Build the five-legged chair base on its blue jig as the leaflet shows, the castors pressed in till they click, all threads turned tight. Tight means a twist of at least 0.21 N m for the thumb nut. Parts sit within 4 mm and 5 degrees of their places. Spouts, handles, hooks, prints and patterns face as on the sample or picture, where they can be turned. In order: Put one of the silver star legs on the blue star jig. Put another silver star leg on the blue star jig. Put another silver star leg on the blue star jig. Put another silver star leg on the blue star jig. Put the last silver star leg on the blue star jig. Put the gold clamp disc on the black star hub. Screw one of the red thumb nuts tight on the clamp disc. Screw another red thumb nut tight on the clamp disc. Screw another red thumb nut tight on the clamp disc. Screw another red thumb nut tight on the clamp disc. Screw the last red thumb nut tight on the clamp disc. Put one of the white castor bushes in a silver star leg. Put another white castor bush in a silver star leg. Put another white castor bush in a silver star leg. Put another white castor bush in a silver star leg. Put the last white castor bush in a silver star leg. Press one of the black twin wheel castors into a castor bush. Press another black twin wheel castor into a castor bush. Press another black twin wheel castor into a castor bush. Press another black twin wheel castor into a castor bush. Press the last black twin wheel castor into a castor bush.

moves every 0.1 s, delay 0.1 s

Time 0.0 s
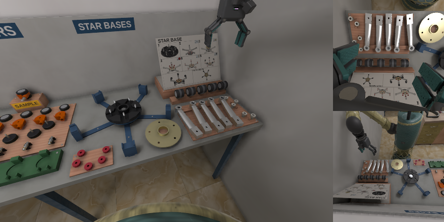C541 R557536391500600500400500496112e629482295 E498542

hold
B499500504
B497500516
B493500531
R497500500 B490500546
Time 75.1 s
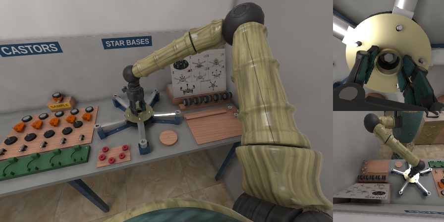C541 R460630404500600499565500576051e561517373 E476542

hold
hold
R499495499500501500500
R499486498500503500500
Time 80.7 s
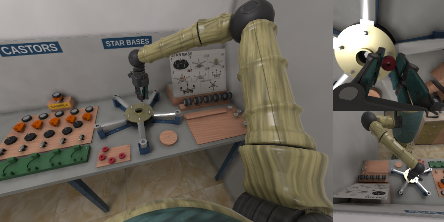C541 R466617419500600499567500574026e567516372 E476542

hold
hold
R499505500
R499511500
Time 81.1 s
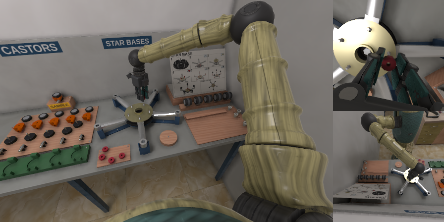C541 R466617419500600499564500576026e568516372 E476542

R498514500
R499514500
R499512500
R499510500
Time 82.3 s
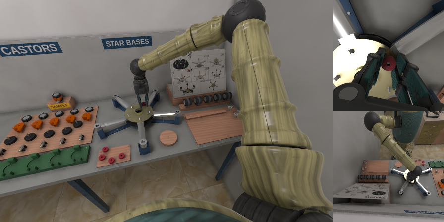C541 R466628420500600499600500504026e559512371 E476542

R500498500501553500500
R500498499501553500500
R501498499501553500500
R501498499501552500500e479480486
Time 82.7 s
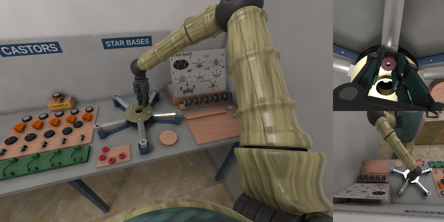C541 R466629419500600499578500437026e552506367 E476542

R501498499501552500500
R501498498501552500500
R501498498501552500500
R501498498501552499500
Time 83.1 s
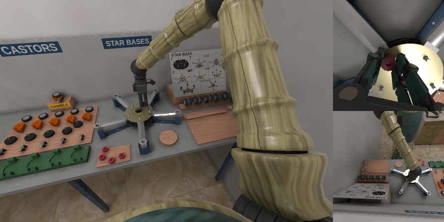C541 R466629419499600500509500400025e542497361 E476542

R501498498500552499500
R500498498500553499500e468486482
R500497498500553499500
R500497498500553500500
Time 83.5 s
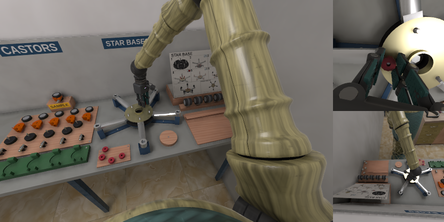C541 R466629419500600500435500424025e528491354 E476542

R500497497500552499500
R500497497500552500500
R499497498500552500500
R499497498500552500500
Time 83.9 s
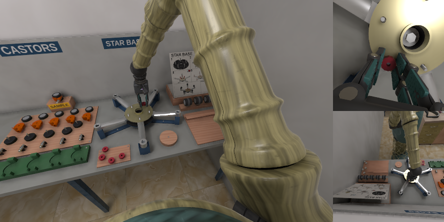C541 R466629419500600500400500495025e513487346 E476542

R499497498500552500500
R499497498500553500500
R499497499500552500500e468504483
R499497499500552500500
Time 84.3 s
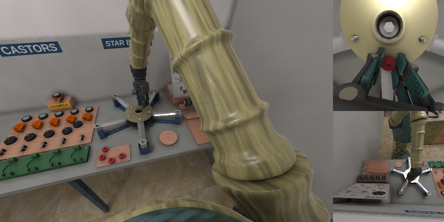C541 R466629419500600500435500576025e493489336 E476542

R499497499500552500500
R499497499500552500500
R499496499501548501500e481506489
R499496500501545501500e495501496
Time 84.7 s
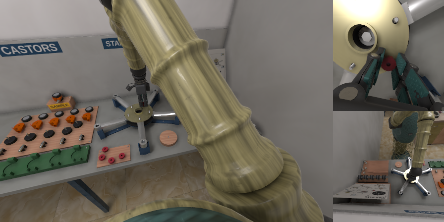C541 R466630419501600499499501600025e482492331 E476542

R499496500501532501500e502498500
R499496500501514500500e504497501
Re503497500
hold
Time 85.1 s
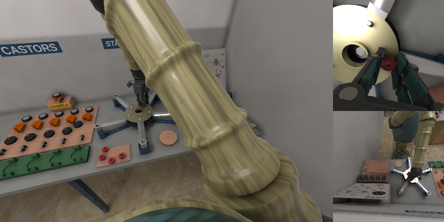C541 R466630419501600499545500589025e481493330 E476542

R499496500501499501514
hold
hold
hold
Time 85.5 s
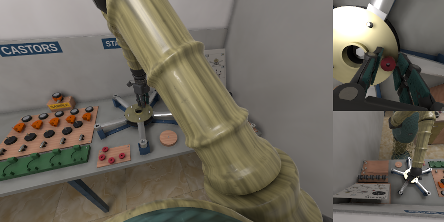C541 R466629420500600500545500589040e482492330 E476542

hold
R501500499499495499500e508497504
R501495498499487499500e521492509
R501494499499473500500
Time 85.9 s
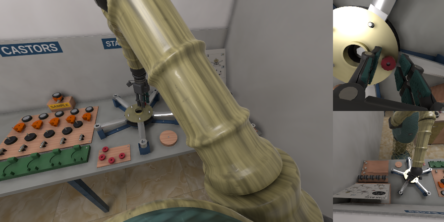C541 R466629419501600500542500591040e483491331 E476542

R501497500499458500500
R500500500500449500500
R500500500500447500500
R500499500500449500500
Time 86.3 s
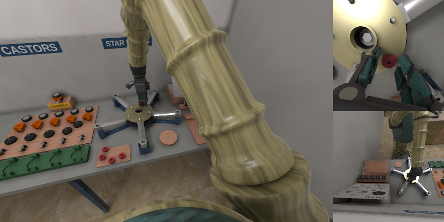C541 R466627419501600499475501597040e500487338 E476542

R500499500499452500500
R500500499499453500500
R500500499499450501500
R500500499500448501500
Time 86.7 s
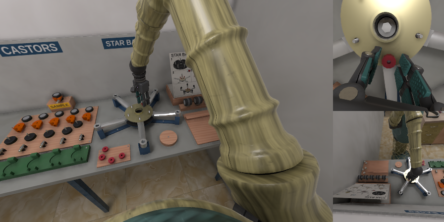C541 R466627419501600499415501553040e514487346 E476542

R500500500500448500500
R499500500500446500500
R499500500500447500500
R500500499499446500500
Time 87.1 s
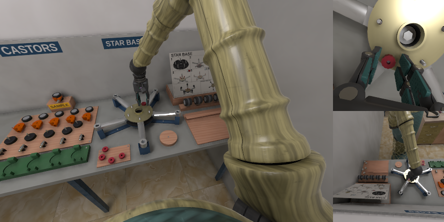C541 R466626419500600500401500484040e524489351 E476542

R500500500499446500500e536515520
R500500500500446500500
R500500500500446500500
R499499499499447500500e531519516
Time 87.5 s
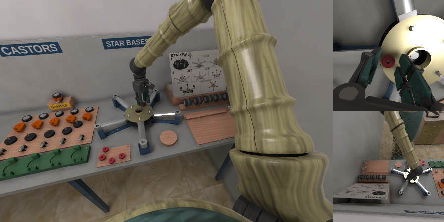C541 R466627419501600500454500411040e542497361 E476542

R499500499499447501500
R500501500500446501500
R500500500500446500500
R499499499500446500500e522521512
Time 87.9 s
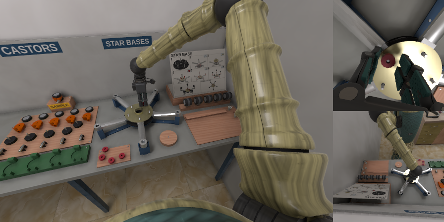C541 R466626419500600499524499403040e551503366 E476542

R500500499499447500500
R501501500499446500500
R499500500500445501500e518521510
R499501499500451501500
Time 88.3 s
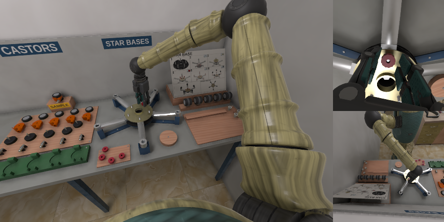C541 R466626419501600499588499453040e559512371 E476542

R500505499500464500500
R499507500500479500500
R500505500500491500500
hold
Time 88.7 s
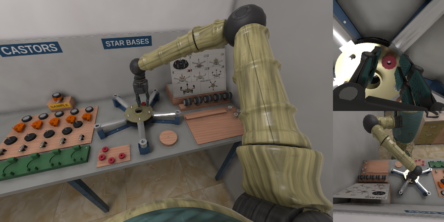C541 R465628419500600499600500507040e564518373 E476542

R500499499
R499500499500500500477
R499500500
hold
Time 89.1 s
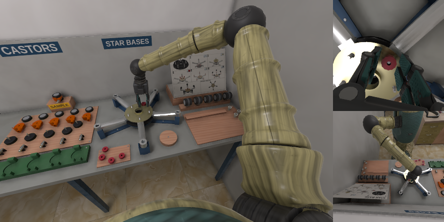C541 R466628419500600499600500509033e564519374 E476542

hold
R499499499501507500500
R499499499501527500500e496493497
R499499499500545500500
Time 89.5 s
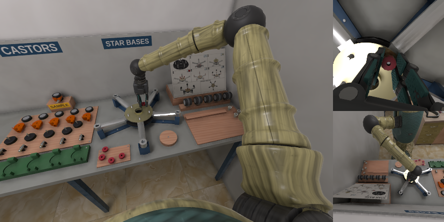C541 R466628419500600500600500499026e563517373 E476542

R500499499500552500500
R500499499501553500500
R500499499500553500500e484481491
R500499499500552500500
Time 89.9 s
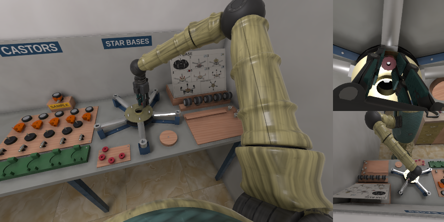C541 R466629419500600500577500436026e558511370 E476542

R500499499501553500500e480480488
R500499499501553500500
R500499499501552500500
R500499499501552500500
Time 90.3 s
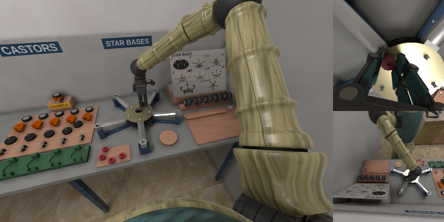C541 R466629419500600500507500400026e549503366 E476542

R500499499501552499500e472482485
R501499498500553499500
R501499498500553500500
R500499498500553499500
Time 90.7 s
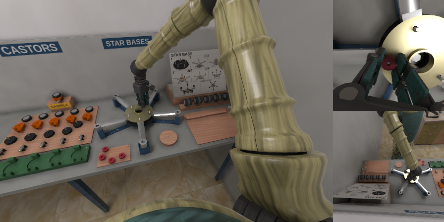C541 R466629419499600500433499426026e538495359 E476542

R500499498500552499500
R500499498500553500500
R500499498500553500500e466491482
R500499498500552500500
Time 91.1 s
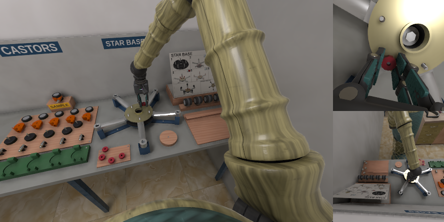C541 R466629419500600500400500498026e522490351 E476542

R500499498500553500500
R500499498500553500500e465497482
R500499498500552500500
R500499498500552500500
